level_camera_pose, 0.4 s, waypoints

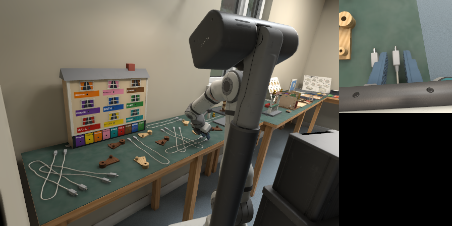R 253 453 970, 48 78 41, 64 0 -77, 24. Base. Camera 1246, 3 32 95, 100 -9 0
R563613492548578541564500423024 B500500500

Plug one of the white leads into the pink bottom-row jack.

R563617493549577541564501423024 B499500500
